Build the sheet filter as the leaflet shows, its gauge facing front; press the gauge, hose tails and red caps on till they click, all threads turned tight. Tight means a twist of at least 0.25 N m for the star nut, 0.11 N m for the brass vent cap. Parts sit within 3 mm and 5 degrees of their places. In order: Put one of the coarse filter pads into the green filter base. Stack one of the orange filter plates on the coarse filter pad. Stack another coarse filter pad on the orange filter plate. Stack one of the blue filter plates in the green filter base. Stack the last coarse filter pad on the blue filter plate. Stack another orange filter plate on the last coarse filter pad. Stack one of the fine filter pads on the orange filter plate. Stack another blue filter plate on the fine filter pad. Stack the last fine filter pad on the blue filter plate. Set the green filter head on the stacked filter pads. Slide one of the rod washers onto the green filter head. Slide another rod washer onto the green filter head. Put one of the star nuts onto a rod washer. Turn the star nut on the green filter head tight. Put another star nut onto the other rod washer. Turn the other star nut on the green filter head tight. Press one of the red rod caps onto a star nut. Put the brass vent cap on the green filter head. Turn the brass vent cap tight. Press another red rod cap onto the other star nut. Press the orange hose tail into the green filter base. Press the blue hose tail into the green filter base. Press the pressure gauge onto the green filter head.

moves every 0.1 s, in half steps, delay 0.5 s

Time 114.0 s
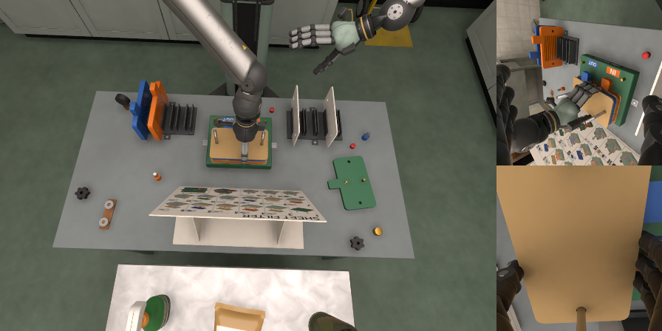C568 R502707354498600501500499600110t500434645i523562647m500562647r477561647e456594397 L546652397422563501563578498126t500576645i523426647m500426647r477426647e644587458

Rt500492499i500508500m500508500r500509500
Ri500508500m500508500r500509500
Rm500505500
Rt500499500m500502500
Rt500501500m500499500r500499500
R498482502t500506500i500496500m500496500r500495500
R498458502t500509500i500492500m500492500r500492500
R498430502t500511500i500490500m500490500r500490500
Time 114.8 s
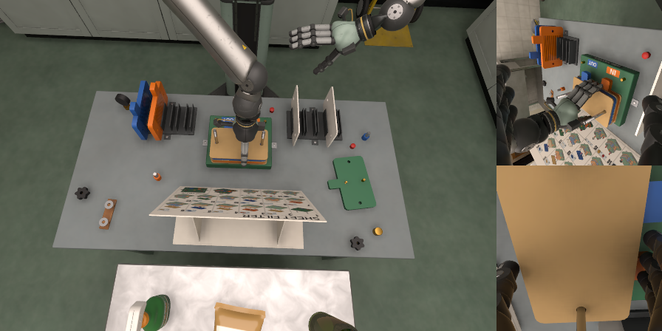C568 R502707354498600501500499600126t500426645i523571647m500571647r477571646e456594397 L546652397422563501563578498126t500576645i523426647m500426647r477426647e644587458

R498410504t500510500i500489500m500490500r500490500
R492400506500502500500t500509500i500489500m500490500r500489500
R488400509500506500500t500507500i500489500m500489500r500489500
R471422518500516500500t500506500i500489500m500489500r500488500
R449456529502530500500t500506500i500489500m500489500r500488500
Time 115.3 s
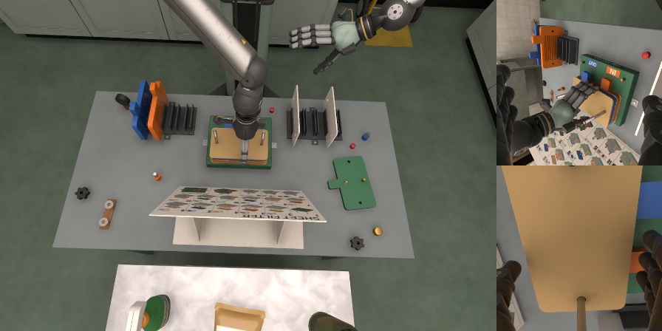C568 R502701354498600501500499600117t500432645i523567647m500567647r477567647e455591396 L546652397422563501563578498126t500576645i523426647m500426647r477426647e644587458

R428486542502540500500t500507500i500489500m500489500r500488500
R414498549500548498500t500508500i500489500m500489500r500488500
R411502553500552498500t500509500i500489500m500488500r500488500e403502515
R411502553500552500500t500509500i500488500m500488500r500488500
R411502553500552500500t500510500i500488500m500488500r500488500
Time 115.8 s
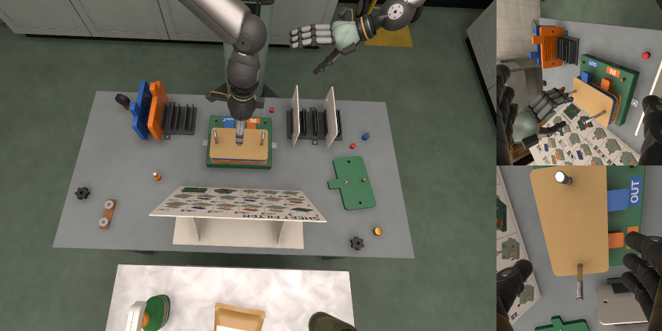C568 R497677356498600500509500600090t500443645i523551647m500551647r477550647e445575396 L546652397422563501563578498126t500576645i523426647m500426647r477426647e644587458

R413504553500552500500t500510500i500488500m500488500r500488500
R411502553500552500500t500510500i500489500m500493500r500495500
R409502553502552500500t500510500i500494500m500494500r500495500
R407504555502554500500t500511500i500496500m500496500r500497500e413508553
R409504553500552500500t500512500e417504558
